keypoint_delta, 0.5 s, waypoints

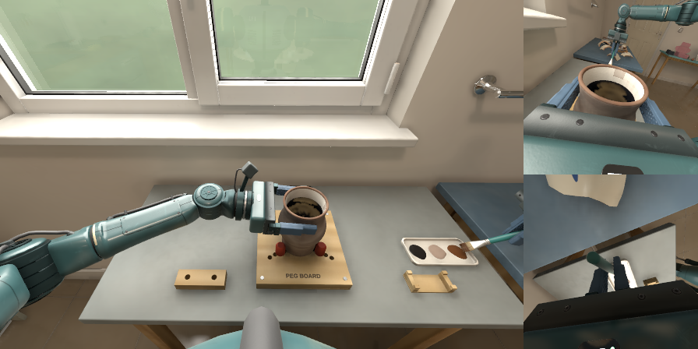R 575 431 295, -9 100 1, -17 0 -99, 11. L 97 368 319, 99 12 -1, -1 0 -100, 93. Base. Head 0 40. Camera 518, 0 64 77, 100 0 0

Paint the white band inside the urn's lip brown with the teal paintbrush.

R501510500498501489502501511 L501500500499500510499500490 B500500500 E499500
